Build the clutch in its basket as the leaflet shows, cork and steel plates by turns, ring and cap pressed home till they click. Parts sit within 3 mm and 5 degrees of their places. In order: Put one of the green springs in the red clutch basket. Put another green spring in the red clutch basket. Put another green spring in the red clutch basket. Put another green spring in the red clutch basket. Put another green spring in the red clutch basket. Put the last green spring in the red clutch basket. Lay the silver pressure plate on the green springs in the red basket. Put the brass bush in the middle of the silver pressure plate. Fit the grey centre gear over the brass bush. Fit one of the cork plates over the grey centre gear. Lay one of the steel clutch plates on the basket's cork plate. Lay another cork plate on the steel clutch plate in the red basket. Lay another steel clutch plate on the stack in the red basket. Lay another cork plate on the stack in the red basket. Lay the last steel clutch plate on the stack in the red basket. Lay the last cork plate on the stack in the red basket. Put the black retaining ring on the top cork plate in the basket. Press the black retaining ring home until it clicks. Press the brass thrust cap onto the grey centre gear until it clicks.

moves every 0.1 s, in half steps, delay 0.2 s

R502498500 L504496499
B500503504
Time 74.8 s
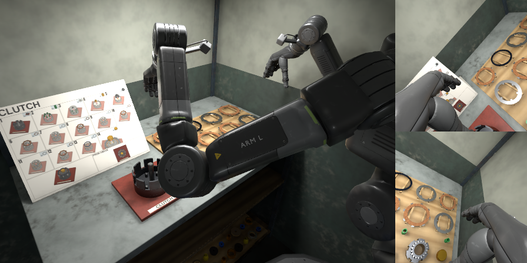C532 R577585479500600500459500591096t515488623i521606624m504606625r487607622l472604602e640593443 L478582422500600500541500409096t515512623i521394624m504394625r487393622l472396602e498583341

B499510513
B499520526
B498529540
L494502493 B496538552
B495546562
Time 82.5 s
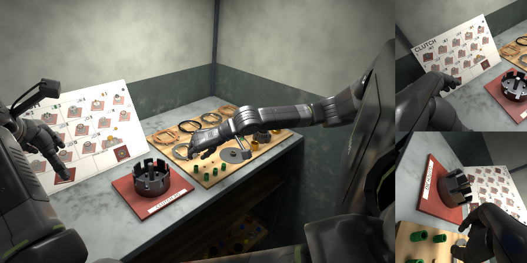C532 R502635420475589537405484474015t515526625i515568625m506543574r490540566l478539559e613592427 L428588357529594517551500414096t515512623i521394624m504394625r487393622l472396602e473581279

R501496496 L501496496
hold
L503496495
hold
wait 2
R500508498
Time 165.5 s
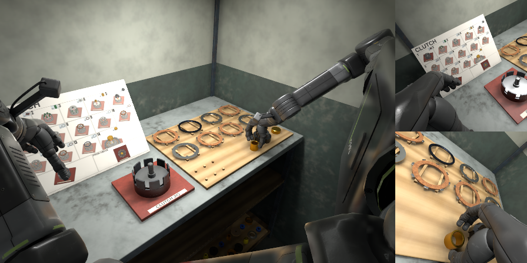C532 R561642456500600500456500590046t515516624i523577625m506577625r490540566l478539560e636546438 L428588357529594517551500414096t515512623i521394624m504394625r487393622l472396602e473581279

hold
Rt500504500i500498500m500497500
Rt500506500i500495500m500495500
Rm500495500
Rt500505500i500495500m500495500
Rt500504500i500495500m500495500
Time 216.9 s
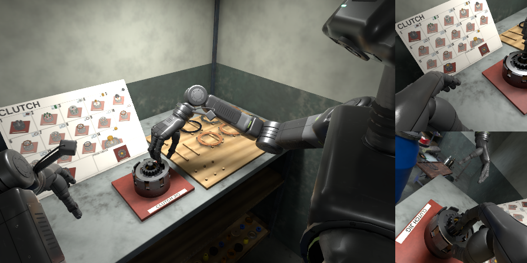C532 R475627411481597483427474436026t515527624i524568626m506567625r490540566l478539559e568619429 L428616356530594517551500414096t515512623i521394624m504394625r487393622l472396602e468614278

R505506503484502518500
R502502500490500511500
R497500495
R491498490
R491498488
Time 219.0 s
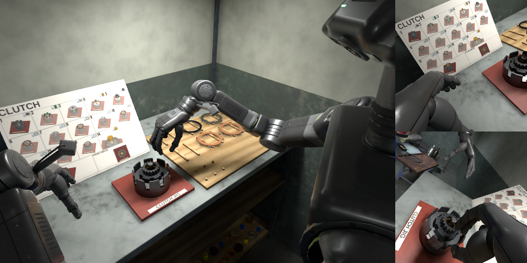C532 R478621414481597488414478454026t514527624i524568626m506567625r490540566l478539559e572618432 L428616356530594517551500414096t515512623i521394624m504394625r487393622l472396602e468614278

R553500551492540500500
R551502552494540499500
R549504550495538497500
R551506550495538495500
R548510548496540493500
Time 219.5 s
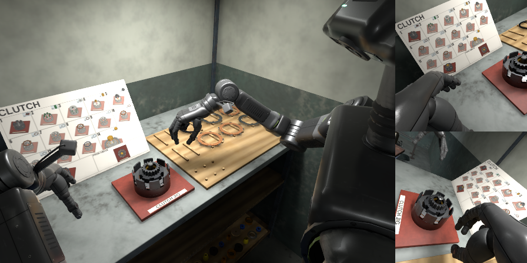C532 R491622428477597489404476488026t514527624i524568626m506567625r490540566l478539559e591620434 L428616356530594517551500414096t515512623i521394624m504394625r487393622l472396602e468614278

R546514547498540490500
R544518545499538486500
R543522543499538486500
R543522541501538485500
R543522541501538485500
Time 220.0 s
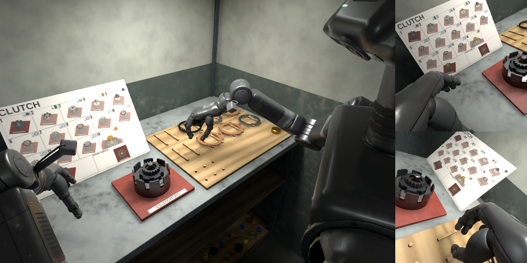C532 R503626440482598493404484522026t514527624i524568626m506567625r490540566l478539559e604618434 L428616356529594517551500414096t515512623i521394624m504394625r487393622l472396602e468614278

R543520543501538485500
R543522543499538486500
R541522544499538486500
R541522544500538484500
R538520540501536485500
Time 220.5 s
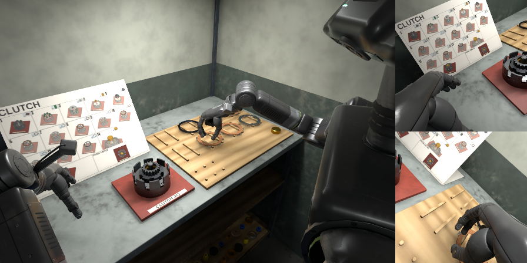C532 R513631450491600496413494550026t514527624i524568626m506567625r490540566l478539559e610617434 L428616356529594517551500414096t515512623i521394624m504394625r487393622l472396602e468614278

R537518536501532487500
R530514530500526490500
R521508520500518492500
R510502508
hold
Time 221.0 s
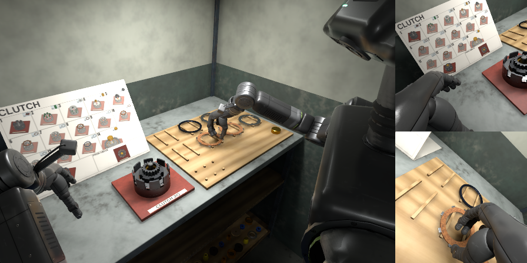C532 R523637461502600497433504574026t514527624i524568626m506567625r490540566l478539559e612616434 L428616356529594517551500414096t515512623i521394624m504394625r487393622l472396602e468614278

R501498498500500500500
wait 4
R499498496
hold
hold
R500496498
hold
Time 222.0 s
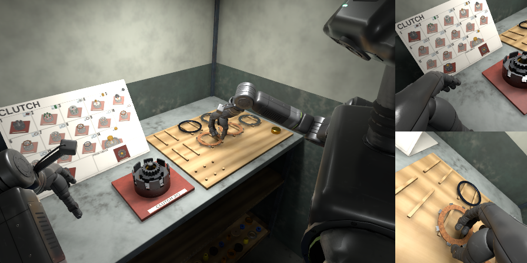C532 R524638462503600497434504575026t514527624i524568626m506567625r490540566l478539559e612616434 L428616356529594517551500414096t515512623i521394624m504394625r487393622l472396602e468614278

hold
R501512498
R501526498
R501536498
R502536500
R501532498
R501524498
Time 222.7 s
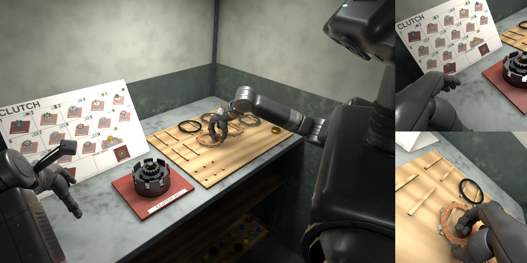C532 R524641462503600497434505575026t514527624i524568626m506567625r490540566l478539559e613617433 L428616356529594517551500414096t515512623i521394624m504394625r487393622l472396602e468614278

hold
hold
R501502498
Rt501504500i500495500m500496500
hold
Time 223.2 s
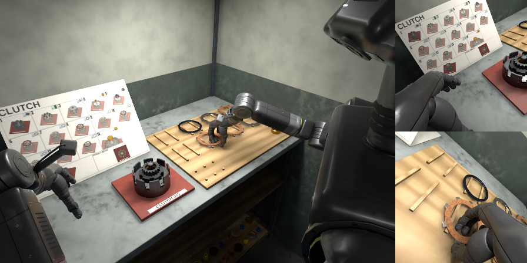C532 R524647462502600497434504575026t514527624i524567625m506567625r490540566l478539559e614619431 L428616356529594517551500414096t515512623i521394624m504394625r487393622l472396602e468614278

Ri500495500m500495500
Rt500503500i500494499m500495500
Rt500498500i500494500m500498500
Rm500501500
Rt500505499i499499499m500498499
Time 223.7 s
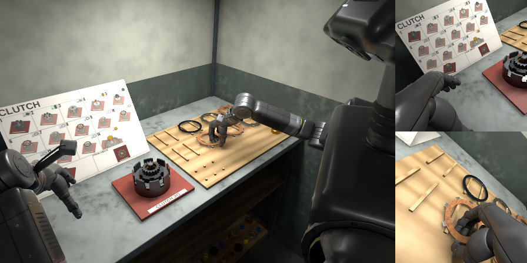C532 R524647462502600497434504575018t515529624i524563625m506562626r490540566l478539559e614619431 L428616356529594517551500414096t515512623i521394624m504394625r487393622l472396602e468614278

Rt501512497i499498498m500496498r500500497l501500498
Rt501516496i499496498m500493498
Rt501513497i499494499m500494498r500500497l501500497
R501498498r500500497
R501494498i499494498r500500497l501500498
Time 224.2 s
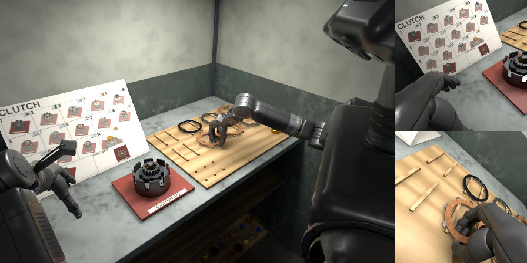C532 R524647462502600497434504575016t515531624i524562625m506562625r490540564l479539557e614619431 L428616356529594517551500414096t515512623i521394624m504394625r487393622l472396602e468614278

R501488498r500500497l500500498
R501478498r500500497l500500498
R501472498
R501472498m499493497r500501497l500501498
R500478498
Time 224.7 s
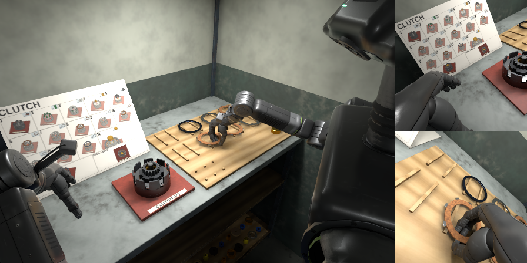C532 R524645462503600497434504575016t515531624i523562625m506562625r490540560l479539554e614619431 L428616356529594517551500414096t515512623i521394624m504394625r487393622l472396602e468614278

R500486500
Rr500501498l500501498
hold
hold
R499480496r499502499l500501500
R497464495500498500500
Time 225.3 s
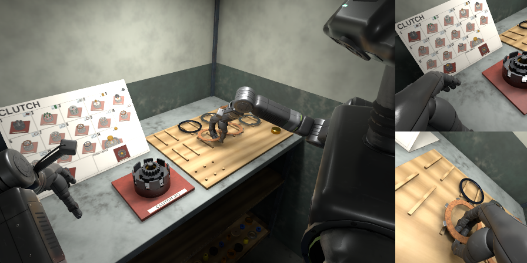C532 R524642462503600497434505575016t515531624i523562625m506562625r490542556l478541551e613617433 L428616356529594517551500414096t515512623i521394624m504394625r487393622l472396602e468614278

R488454484502488500500
R479458474501478498500
R468464462501470496500
R461466458501464494500
R456468453499462494500
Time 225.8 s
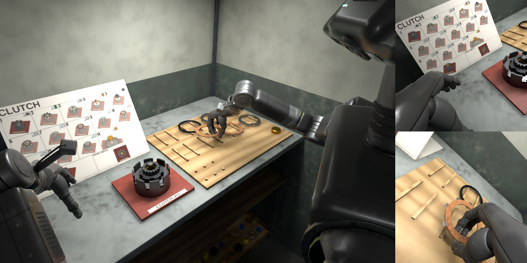C532 R522635460504600497429505570016t515531624i523562625m506562625r490543556l478542551e610615435 L428616356529594517551500414096t515512623i521394624m504394625r487393622l472396602e468614278

R456468451499460494500
R456470451499460496500
R456470453501460496500
R458470452501460496500
R457470450501460494500
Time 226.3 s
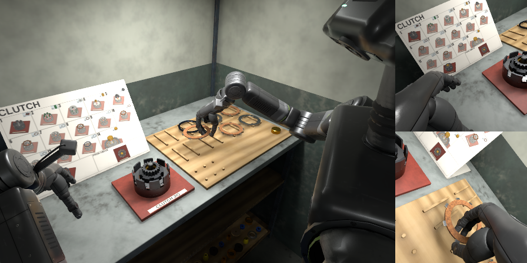C532 R511627449510600499410509543016t515531624i523562625m506562625r490543556l478542551e598613438 L428616356529594517551500414096t515512623i521394624m504394625r487393622l472396602e468614278

R458472452499460494500
R456472451499460496500
R458476452499460496500
R457480450501460496500
R458486452501460496500
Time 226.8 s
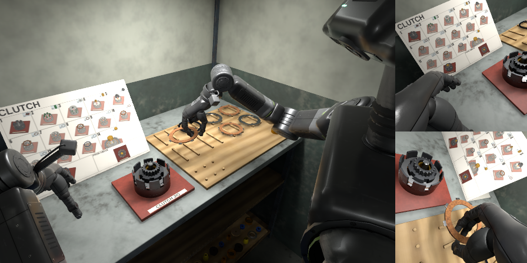C532 R500621437514599504401514510016t515531624i523562625m506562625r490543556l478542551e583611439 L428616356529594517551500414096t515512623i521394624m504394625r487393622l472396602e468614278

R456490453501460496500
R458492452499460496500
R458494452499462494500
R458496452499460494500
R458498452501460496500
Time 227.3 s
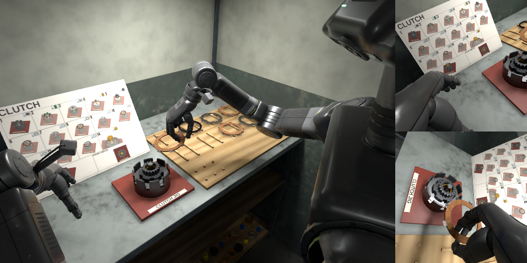C532 R489618426516598510405518475016t515531624i523562625m506562625r490543556l478542551e567608437 L428616356529594517551500414096t515512623i521394624m504394625r487393622l472396602e468614278

R460498452501460496500
R463498455501464496500
R467500463499468496500
R475506471500476498500
R485518481500486500500
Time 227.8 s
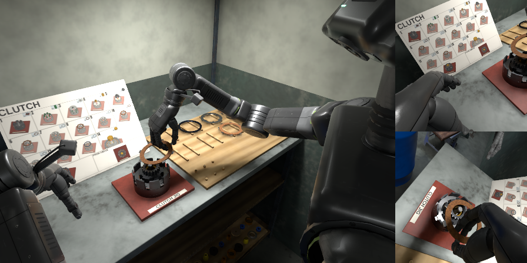C532 R478618414517597516420523445016t515531624i523562625m506562625r490543556l478542551e553605432 L428616356529594517551500414096t515512623i521394624m504394625r487393622l472396602e468614278

R496526491500492500500
R501522498t500512496i500495499
hold
hold
hold
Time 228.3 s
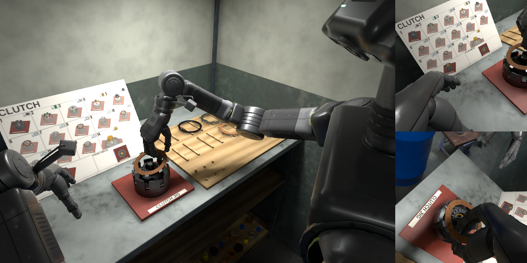C532 R475622410517597518428524435016t515531624i523562625m506562625r490543556l478542551e549605429 L428616356530594517551500414096t515512623i521394624m504394625r487393622l472396602e468614278

hold
hold
R502498501
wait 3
R504500499496500501500
R504506501494502501500
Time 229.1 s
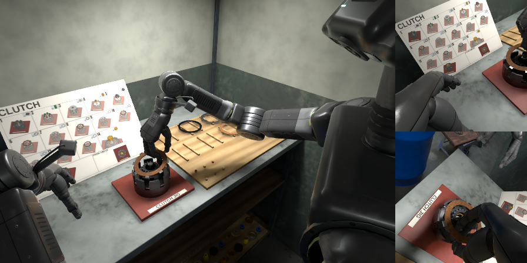C532 R474623411517597518428524435016t515531624i524562625m506562625r490543556l478542551e549605429 L428616356530594517551500414096t515512623i521394624m504394625r487393622l472396602e468614278

R504512501494502501500
R502516501496500501500t500508498i499496499m500495498
R502510500t500503499i500499499m500498499
Rt500499500i500501500m500501500
Rt500499500i500501500m500501500
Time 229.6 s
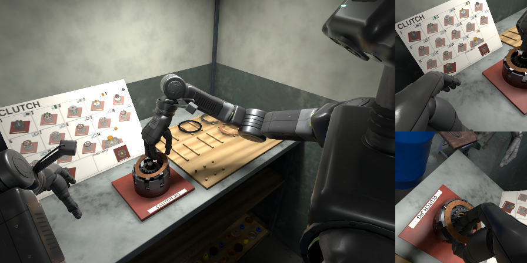C532 R475625411516598514427521435016t515531624i524562626m506562625r490543556l478542551e551607429 L428616356529594517551500414096t515512623i521394624m504394625r487393622l472396602e468614278

Rt500498500i500502500m500502500
Rt500498500i500503500m500502500
Rt500497500m500502500
Rt500499500i500503500m500503500r500499502l500499501
Rt500499500r500498506l501498505
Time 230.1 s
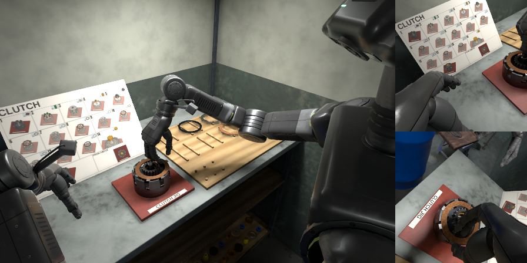C532 R475626411516598514427521435022t515528624i524565625m506565625r490543556l478542551e551607429 L428616356529594517551500414096t515512623i521394624m504394625r487393622l472396602e468614278

Rr500499504l500499503
Rr501497504l501498505
Rr501498504l501499504
hold
Rt500499501r500500502
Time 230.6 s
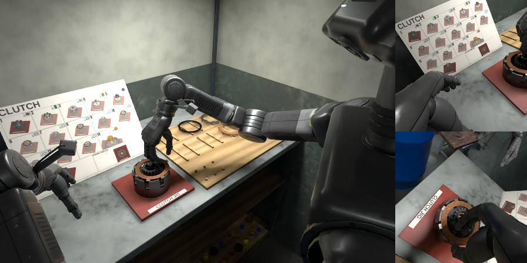C532 R475626411516598514427521435025t515527624i524568625m506567625r490540561l478540556e551607429 L428616356530594517551500414096t515512623i521394624m504394625r487393622l472396602e468614278

R502498500499500502500r499500502l500500501
R502498501495502505500l500500501
R505500503490502511500
R507500504484502518500r500501501
R509502504479500523500
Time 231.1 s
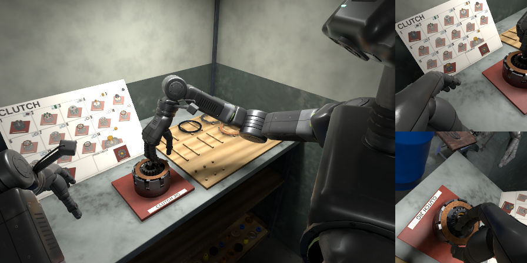C532 R475626411514598512426518435026t514526625i524568625m506567625r490539565l479539559e552608429 L428616356530594517551500414096t515512623i521394624m504394625r487393622l472396602e468614278

R510502506478500528500
R509502504478500528500
R510502506476502528500
R507502504477502526500
R507504504481502523500
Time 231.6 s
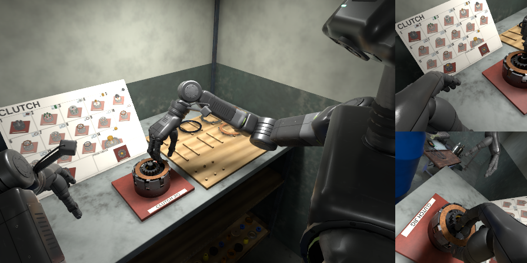C532 R476627411492600494425490434026t514526625i524568625m506567625r490540566l479539559e562616430 L428616356530594517551500414096t515512623i521394624m504394625r487393622l472396602e468614278

R507506504482500521500
R507508504482500521500
R505506503484500518500
R502504501487500515500
R500502498492500510500
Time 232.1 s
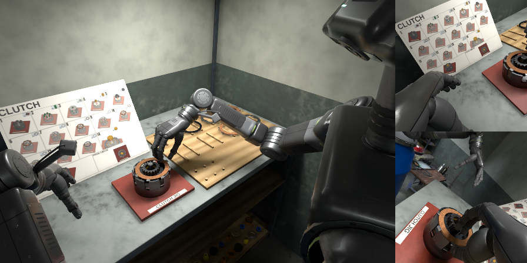C532 R476628412473594477429465439026t514526625i524568625m506567625r490540566l479539559e572624427 L428616356530594517551500414096t515512623i521394624m504394625r487393622l472396602e468614278

R496500493
R493498489498500500500
R491498490
R494498493
R497498495
